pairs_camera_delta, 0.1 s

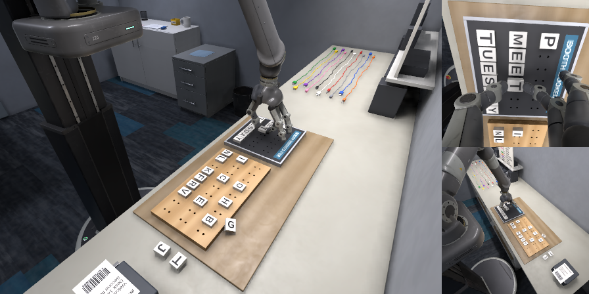R 169 -83 972, 1 80 60, 81 34 -47, 29, tips 0 -27 176, 30 95 176, 0 25 178, -30 97 175. Camera 1373, -2 -80 -60

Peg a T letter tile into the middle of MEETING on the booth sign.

position x=+0 y=+1 z=+0 rotation rx=+0.1 ry=+0.0 rz=-0.1 grip=-15 thumb thumb_x=+0 thumb_y=+6 thumb_z=-2 index index_x=+0 index_y=+0 index_z=+0 middle middle_x=+0 middle_y=-9 middle_z=-3 ring ring_x=+0 ring_y=+0 ring_z=+0
